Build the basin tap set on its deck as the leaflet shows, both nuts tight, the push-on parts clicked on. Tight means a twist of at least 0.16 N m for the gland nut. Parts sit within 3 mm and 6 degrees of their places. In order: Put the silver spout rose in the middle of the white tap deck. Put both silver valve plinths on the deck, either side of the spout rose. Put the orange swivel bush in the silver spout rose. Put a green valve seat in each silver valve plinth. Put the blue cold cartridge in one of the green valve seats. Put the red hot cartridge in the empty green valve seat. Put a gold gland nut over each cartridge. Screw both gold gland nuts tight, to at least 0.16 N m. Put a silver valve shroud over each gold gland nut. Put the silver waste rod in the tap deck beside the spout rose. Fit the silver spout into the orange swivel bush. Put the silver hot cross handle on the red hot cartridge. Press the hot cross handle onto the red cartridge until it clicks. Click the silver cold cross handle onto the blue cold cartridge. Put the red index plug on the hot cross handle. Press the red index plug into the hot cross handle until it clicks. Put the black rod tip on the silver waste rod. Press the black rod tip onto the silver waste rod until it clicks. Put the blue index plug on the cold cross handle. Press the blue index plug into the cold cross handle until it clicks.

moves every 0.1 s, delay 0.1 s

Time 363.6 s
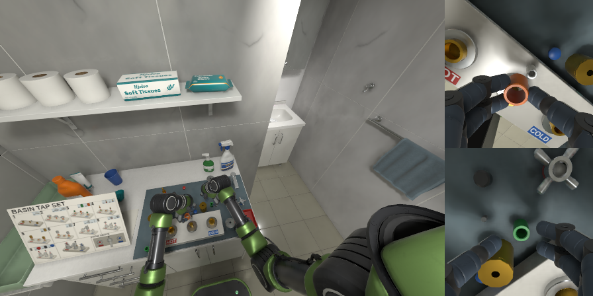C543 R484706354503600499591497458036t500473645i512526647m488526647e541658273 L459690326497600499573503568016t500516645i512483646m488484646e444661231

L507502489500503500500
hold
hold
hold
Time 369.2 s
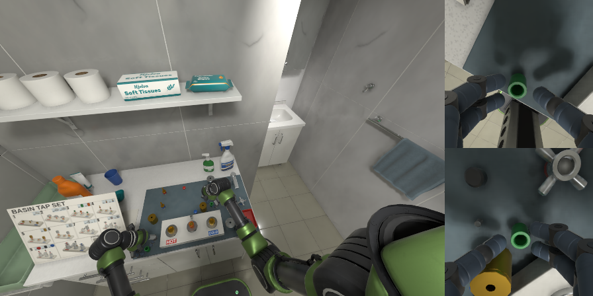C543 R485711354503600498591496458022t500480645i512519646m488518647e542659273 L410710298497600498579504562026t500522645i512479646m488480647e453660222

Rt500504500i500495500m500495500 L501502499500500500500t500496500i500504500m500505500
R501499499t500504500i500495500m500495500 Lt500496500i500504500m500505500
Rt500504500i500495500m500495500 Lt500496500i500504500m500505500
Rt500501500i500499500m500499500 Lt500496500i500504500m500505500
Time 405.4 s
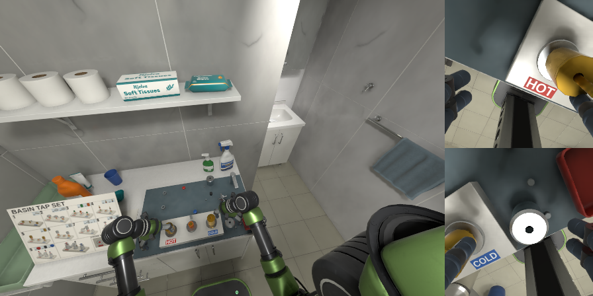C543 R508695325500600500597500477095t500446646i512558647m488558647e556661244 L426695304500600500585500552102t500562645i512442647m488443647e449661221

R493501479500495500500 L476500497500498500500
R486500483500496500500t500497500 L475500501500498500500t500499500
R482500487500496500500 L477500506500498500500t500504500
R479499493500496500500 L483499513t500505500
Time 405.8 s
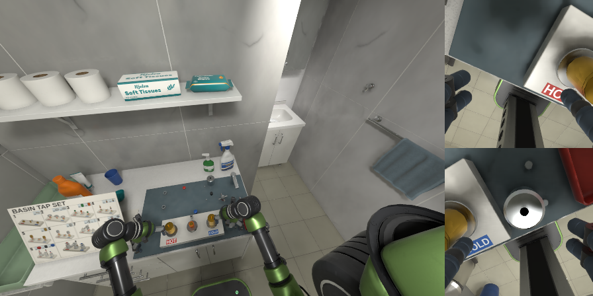C543 R508695319500600500598500483099t500442646i512558647m488558647e559660239 L419695303501600500584499554094t500553646i512442647m488443647e450661223

R478499498500496500500 L489499520500499501500
R479500504500496500500 L498500523500499501500
R481500509500496500500t500499499 L504500524500498500500
R484500514500496500500 L511500520
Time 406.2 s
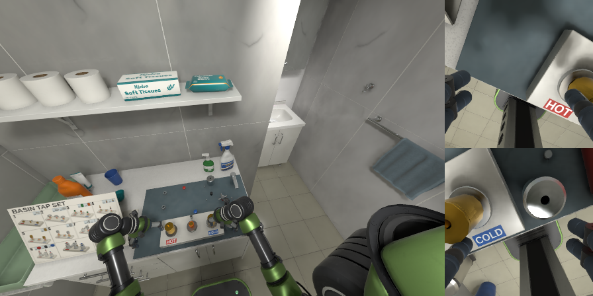C543 R500696318500600500599500488099t500442646i512558647m488558647e558661244 L415695309500600500583500555099t500558646i512442647m488443647e445661230

R488499517500496500500t500498499 L516499516
R492499520500496501500 L520499511501499500500
R497499520500497501500 L522499507t500501500
R501499521500497501500 L523499501500499500500t500503499
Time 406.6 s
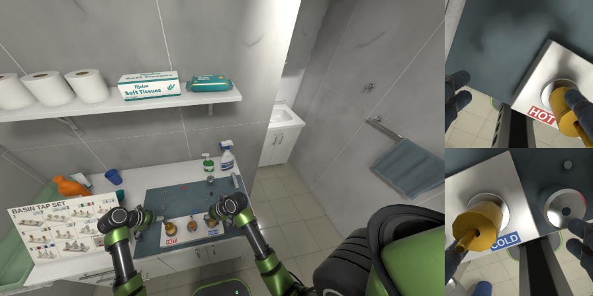C543 R496696323500600500600500493102t500439645i512558647m488558647e555661250 L420695314501600500582500557097t500556646i512442647m488443647e445661231

R506499519500497500500t500502501 L523499495500499500500
R510499517500496500500t500503501 L521499489500499500500t500503499
R513499514500496500500t500504501 L519499484500499500500
R516500510500496500500t500505501 L515499481
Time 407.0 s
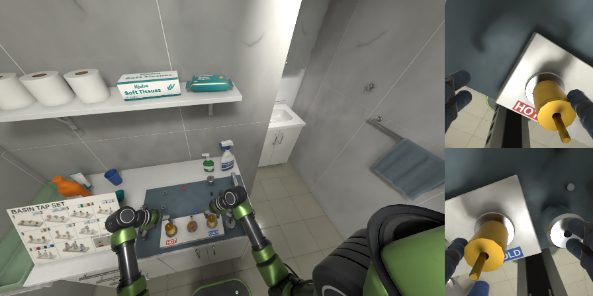C543 R497696328500600500600500496103t500437645i512558647m488558647e553661253 L425695314500600500581500558102t500561645i512442647m488443647e446661228

R518500508500496500500t500506501 L511500480
R520500504500496500500t500508501 L505500479500499500500t500495501
R521500501500495500500 L501500479t500493501
R522500496500495500500t500509501 L496499479t500492502
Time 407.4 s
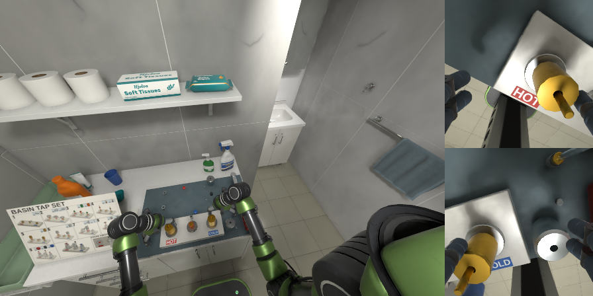C543 R502696332499600500600501500103t500438645i512558647m488558647e552661255 L429695308500600500580500559105t500565644i512442647m488443647e449661220

R522500491500494499500t500506501 L492499480500499500500t500490502
R519499486500495499500 L487500482t500489502
R515500484500495499500t500498500 L482500485500498500500t500489502
R510500488t500496500 L478500489
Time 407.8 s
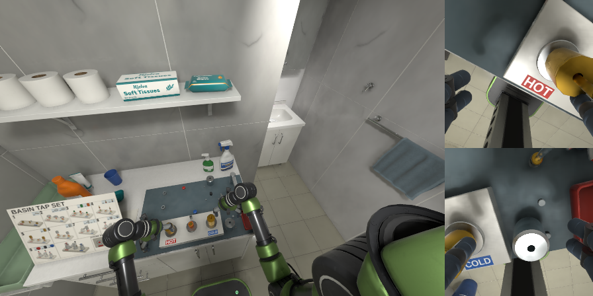C543 R508696331500600500600500506095t500446646i512558647m488558647e552661253 L427695303500600500580500560101t500560645i512442647m488443647e451660219

Rt500496500 L476500494500497500500t500494501
Rt500497500 L475500499t500499500
L477500503t500504500
L484500503t500506499
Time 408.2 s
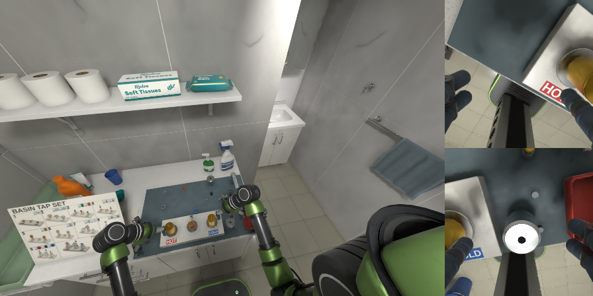C543 R511696328500600500600500508099t500442646i512558647m488558647e554661251 L420695301501600500579499562094t500553646i512442647m488443647e452660221

hold
hold
hold
L500499499
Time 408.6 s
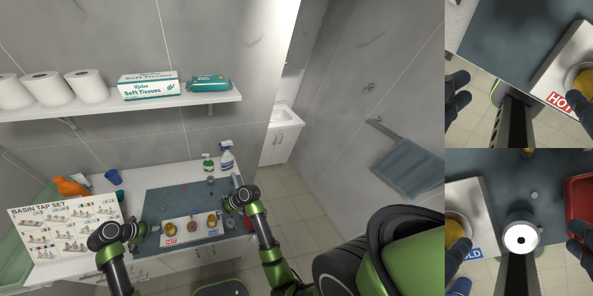C543 R511696328500600500600500508100t500441646i512558647m488558647e553661251 L416695302501600500579500562099t500559645i512442647m488443647e451661223

hold
R499499494 L499499504
R496498487501499501500 L497500512500499501500
R492498481501498501500 L497500519
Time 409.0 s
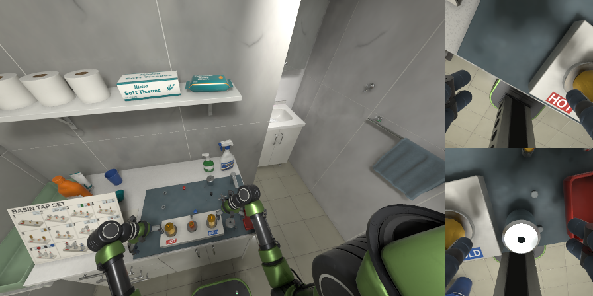C543 R510696328500600499600500508100t500441646i512558647m488558647e553661250 L416695303500600500579500562100t500559645i512442647m488443647e451661223

R487499480501497501500 L500500522
R483500483500497500500 L506499522500499500500
R480500489500497500500 L511499520
R479499495500497500500 L515499516
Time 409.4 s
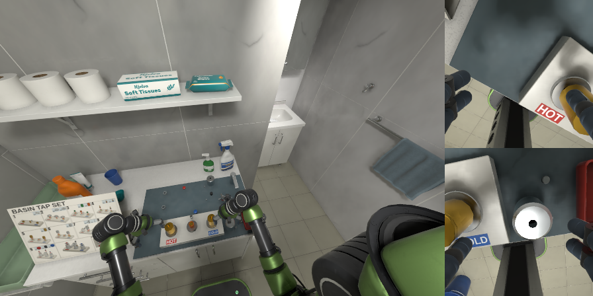C543 R505695322500600500599500511100t500441646i512558647m488558647e555661247 L417695311500600500578500563100t500559645i512442647m488443647e447661228

R479499500 L518500511500499500500
R480499505500498500500 L520500506
R482499509500498501500t500498499 L522500501501499500500
R485499514500498501500 L521500496t500502500
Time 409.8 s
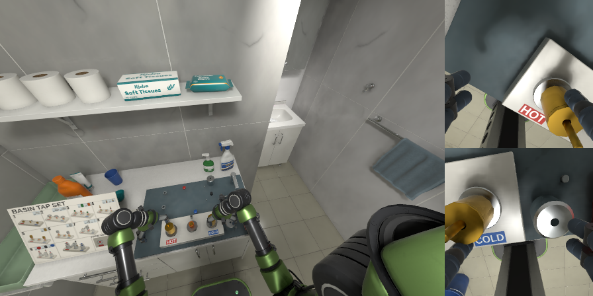C543 R499696322500600500599500515100t500441646i512558647m488558647e554661251 L422695314499600500577500564099t500558645i512442647m488443647e447661228

R489499517501498501500 L520500491500500500500t500502500
R494499518501498500500 L518499487
R498499519501498500500 L516499484500500500500
R502499519500498500500 L512499482t500496501
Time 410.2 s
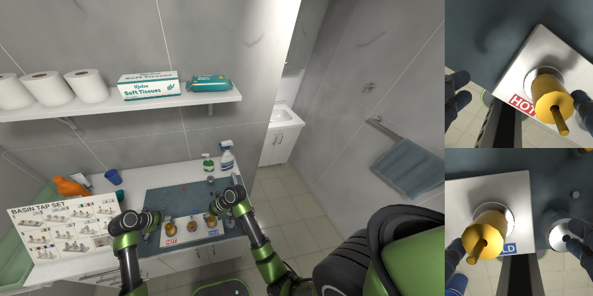C543 R496695327500600501599500517103t500438645i512558647m488558647e552661255 L427695312499600500576501565104t500563645i512442647m488443647e448661224

R506499518500498500500t500504501 L507500480t500494501
R510499516500498500500t500505501 L502500480500500500500t500493501
R514499514500498500500t500506501 L498500480t500492501
R517500511500498500500t500507501 L494500481500499500500t500491502
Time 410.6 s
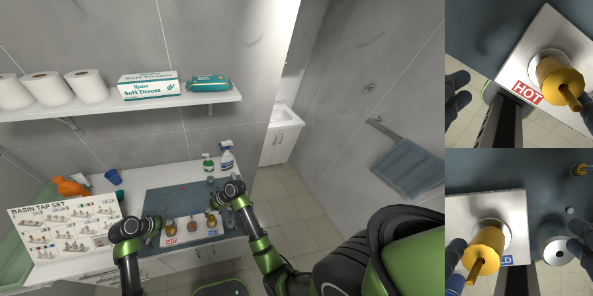C543 R497695333499600501598500520105t500436644i512558647m488558647e549661260 L430695306500600500576500565105t500565644i512442647m488443647e451660218

R519500508500497500500t500509502 L490500482t500489502
R521500503t500510502 L486499483500498500500t500488502
R523500498500496500500t500509502 L482499486t500488502
R522501493500496499500t500506501 L478499490500497500500t500490501
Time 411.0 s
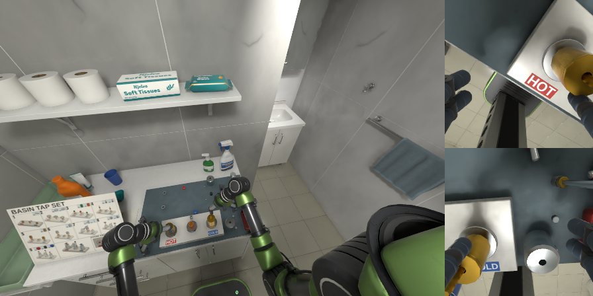C543 R502695336499600501598501521098t500443646i512558647m488558647e549661261 L427695301500600500576500565099t500558646i512442647m488443647e452660215

R522500489500496499500 L476500494
R517500485500497499500t500498500 L476500500t500502500
R512500480500497500500t500495499 L478499507t500506500
R504500477500497500500 L483499513500499501500t500507499
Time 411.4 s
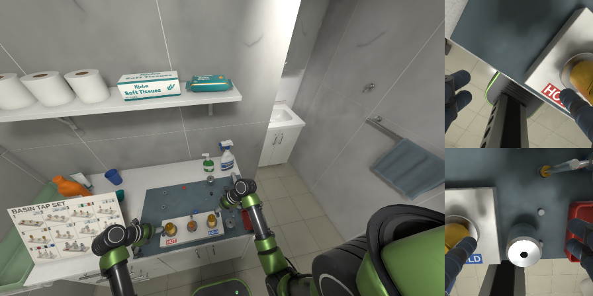C543 R509695333500600501597500525095t500446646i512558647m488558647e551661258 L420695300500600500575500566093t500553646i512442647m488443647e454660218

R496500476500497500500 L488499519
R489500479500497500500t500498500 L495500522500498500500
R483500483 L502500523t500501500
R480500489500498500500 L509500520
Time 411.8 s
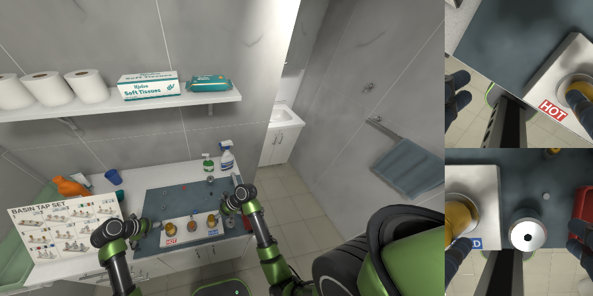C543 R507696326500600501596500528100t500441646i512558647m488558647e553661252 L416695307500600500574500568099t500559645i512442647m488443647e449661225

R479499494500497500500 L514500517
R479499500 L517499513
R479499505500497500500 L519499509500499500500
R481499510t500498499 L521500503
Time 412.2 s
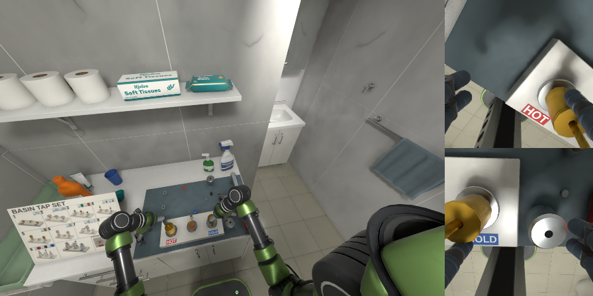C543 R500696324500600500595500532099t500441646i512558647m488558647e552661254 L421695313500600500573500568098t500557646i512442647m488443647e447661227

R485499513500498501500 L522500498500499500500
R489499516500498501500 L521500493t500502499
R494499517 L520499489500500500500
R497499518500498500500 L520499486t500499500
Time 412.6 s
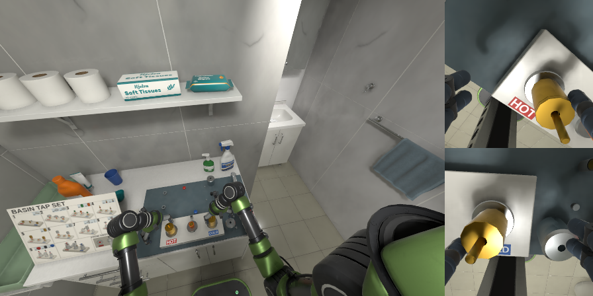C543 R496696328500600500594500534103t500438645i512558647m488558647e551661258 L426696312500600500572500570102t500562645i512442647m488443647e448661224

R501499518500498500500t500504501 L523500485500500500500t500497501
R503499521500498500500 L521500488500496500500t500496501
R504500525501498500500t500506501 L515500496500489500500t500496501
R500500518501494500500 L508500503501483500500t500498500
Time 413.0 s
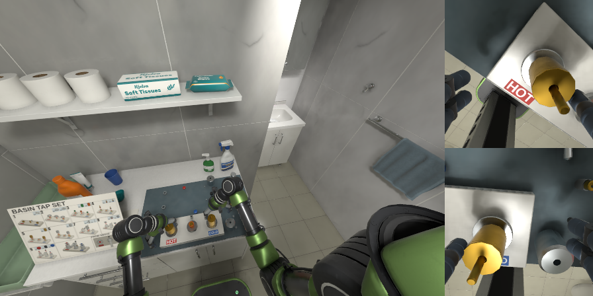C543 R495696334500600500593500536104t500437645i512558647m488558647e548661264 L433696309500600500570501571100t500560645i512442647m488443647e450660219

R493501502500488500500t500506501 L504500508501479500500
R487501485500483500500t500501501 L503501508501478500500
R483501475500480500500t500499500 L503500508500477500500t500501500
R481501471500479500500t500498500 L502500507500477500500
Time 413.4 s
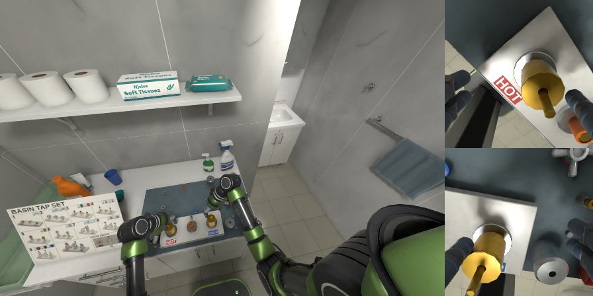C543 R492696334500600500587500550099t500442646i512558647m488558647e545660267 L434696311500600500550500586099t500558645i512442647m488443647e449660215

R481500471500479500500 L502500507501477500500
R485500476500483500500 L502500508501478500500
R491500485 L503500509501478500500
L503500509500478500500
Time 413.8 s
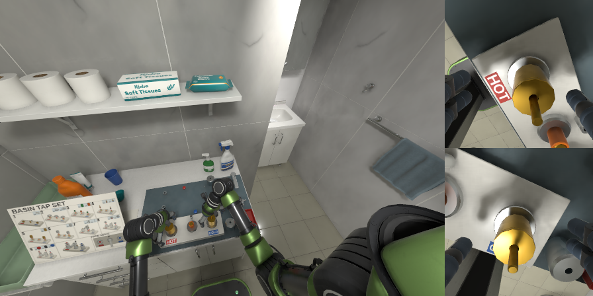C543 R487696327500600501575500566100t500441646i512558647m488558647e545660267 L435696315500600500527500596100t500559645i512442647m488443647e448660215

L503500509500477500500
L502500506500482500500
hold
L501499501501495500500
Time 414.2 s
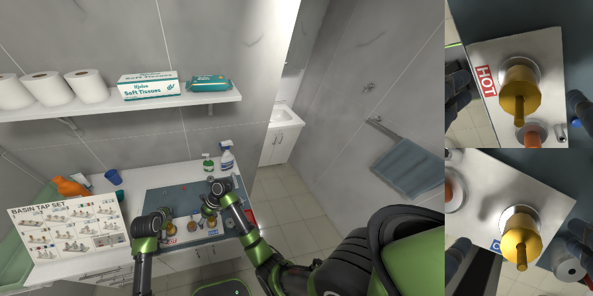C543 R487696326500600500574500567100t500441646i512558647m488558647e544660266 L435696317500600500508500600100t500559645i512442647m488443647e447660216

hold
hold
hold
Rt500505500i500495500m500495500 Lt500495500i500504500m500505500
Rt500512500i500488500m500488500 L500500499t500488500i500511500m500512500
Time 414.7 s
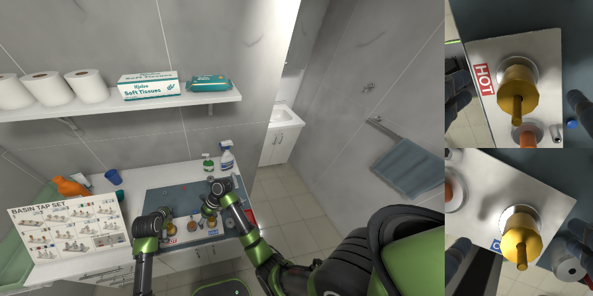C543 R487696326500600500575500567099t500442646i512557647m488557647e544660266 L435696317500600500505500600099t500559645i512443647m488443647e447660216

Ri500488500m500488500 Lt500488500i500511500m500512500
Rt500511500i500488500m500488500 Lt500488500i500511500m500512500
Rt500511500i500488500m500488500 Lt500488500i500511500m500512500
Rt500512500i500488500m500488500 Lt500488500i500512500m500512500
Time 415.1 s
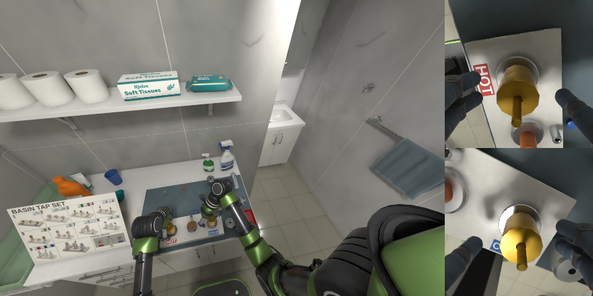C543 R487696326500600500575500567070t500456646i512543647m488542647e544660267 L435696317500600500505500600070t500544645i512456647m488458647e447660216

Rt500512500i500488500m500488500 Lt500488500i500512500m500512500
Rt500512500i500488500m500488500 Lt500488500i500512500m500512500
Rt500512500i500488500m500488500 Lt500488500i500512500m500511500
Rt500507498i500495499m500495499 Lt500494499i500505499m500505499
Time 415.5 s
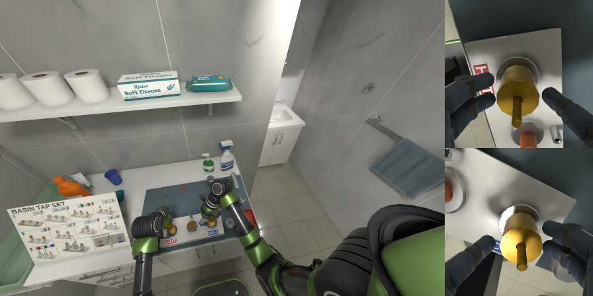C543 R487696326500600500575500567042t500470646i512529647m488529647e544660266 L435696317500600500505500600042t500529646i512470647m488472647e447660216

Rt500522493i500483496m500483496 Lt500480493i500517495m500516495
Rt500507498i500494499m500494499 Lt500496499i500503499m500503499
Rt500520493i500484495m500484495 Lt500482494i500513496m500514496
Rt500532485i500473490m500473490 Lt500469487i500523493m500525492
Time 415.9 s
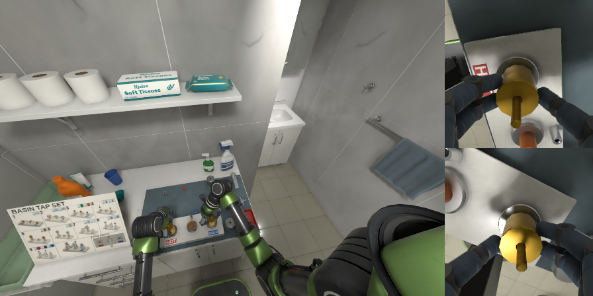C543 R487696326500600500574500567034t500475644i512526646m488526646e544660266 L435696317500600500505500600034t500526645i512475646m488474646e447660216

R500499499500501500500t500536482i500470488m500470488 L501499499500502501500t500471487i500522493m500523492
R500499500500508500500t500533483i500472489m500472489 L501498498499508501500t500471487m500523492
R501499500500518500500t500532485i500474490m500473490 L501498498499518501500t500475490i500518494m500520494
R501499501500533500500t500530486i500475491m500474490 L501498498499532500500
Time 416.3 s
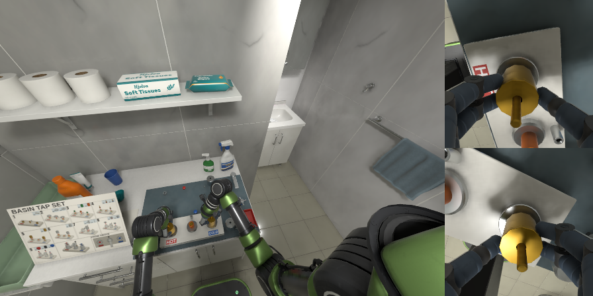C543 R487697326500600500579500562032t500476644i512525646m488525646e545660265 L435696317499600500512501599032t500525644i512476646m488475646e447660216

R501499501500545500500t500529487m500475491 L501498498500544500500t500473489i500519494m500521493
R501499501500553501500i500476491m500476491 L501499498500552500500t500471487i500521493m500523492
R501499500501556501500t500528488i500476492 L500499497500556499500
R501499500501557501500i500477492 L500499498500557499500t500472488i500520493m500522492
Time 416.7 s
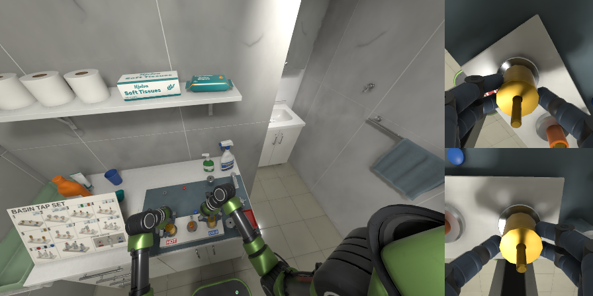C543 R487697326501600500599499515032t500476644i512525646m488525646e549661259 L436697317499600499558501581031t500525644i512477646m488476646e447661222

R501499500501557501500 L500498498500558499500t500473489i500519493m500521493
R501498500501557501500 L500498498500558499500
R501498500501554501500 L500498498500554499500t500475490i500518494m500520494
R501498500501539501500 L500498498500538500500m500519494
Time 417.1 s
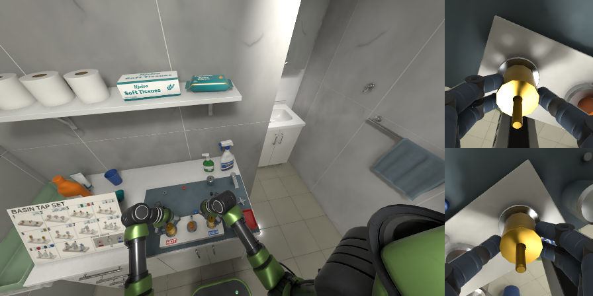C543 R487697326501600500589499455032t500476644i512525646m488525646e553661252 L436696317499600500595501532032t500525644i512477646m488476646e445661231

L500498498500522500500i500517494
R500498499 Lt500476490
Lt500476491
hold
